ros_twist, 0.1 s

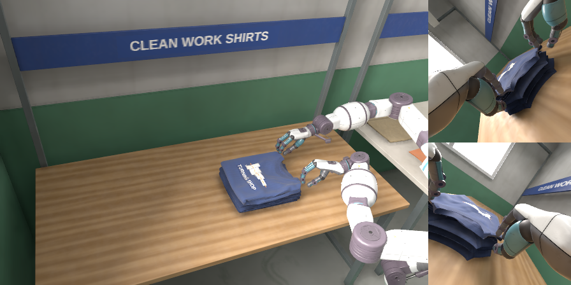R 747 -502 99, 54 18 -82, 78 26 57, 22, tips 21 37 153, 30 80 154, 6 79 155. L 668 -285 97, 54 18 -82, -84 14 -53, 22, tips 21 -37 153, 30 -79 154, 6 -79 154. Base. Camera 1222 920 1262, -6 -78 -62, -100 2 8

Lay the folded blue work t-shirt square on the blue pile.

right_twist: {linear: {x: -0.073, y: -0.034, z: 0.021}, angular: {x: -0.10, y: 0.11, z: -0.05}}
right_gripper: {position: 0.022}
right_thumb: {thumb_x: 0.000, thumb_y: 0.000, thumb_z: 0.000}
right_index: {index_x: 0.000, index_y: 0.000, index_z: 0.000}
right_middle: {middle_x: 0.000, middle_y: 0.000, middle_z: 0.000}
left_twist: {linear: {x: -0.069, y: -0.026, z: 0.025}, angular: {x: -0.03, y: 0.12, z: -0.01}}
left_gripper: {position: 0.022}
left_thumb: {thumb_x: 0.000, thumb_y: 0.000, thumb_z: 0.000}
left_index: {index_x: 0.000, index_y: 0.000, index_z: 0.000}
left_middle: {middle_x: 0.000, middle_y: 0.000, middle_z: 0.000}
cmd_vel: {linear: {x: 0.000, y: 0.000}, angular: {z: 0.00}}
